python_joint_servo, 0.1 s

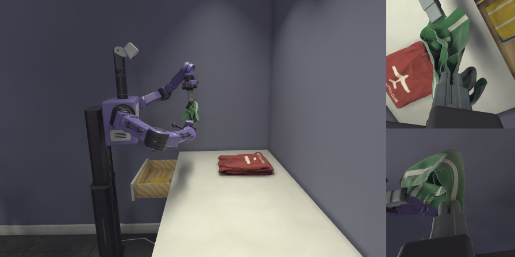R joints 70 55 90 120 38 -26 -33, 444 25 1158, 17 97 15, -16 18 -97, 2. L joints 105 40 111 94 -15 -138 -26, 467 131 1291, 0 -22 -98, -63 75 -17, 3. Torso joints 836. Base. Camera 282 -1547 1456, 11 97 -21, 99 -12 -3
right.servo_j([1.217, 0.962, 1.574, 2.087, 0.662, -0.447, -0.568])
right.gripper.move(0.002)
left.servo_j([1.839, 0.703, 1.930, 1.640, -0.270, -2.402, -0.451])
left.gripper.move(0.003)
torso.move(0.836)
base.move(0.000, 0.000, 0.000)

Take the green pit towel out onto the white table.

right.servo_j([1.617, 1.002, 1.323, 2.155, 0.491, -0.329, -0.304])
right.gripper.move(0.000)
left.servo_j([1.820, 0.732, 1.926, 1.664, -0.289, -2.391, -0.401])
left.gripper.move(0.000)
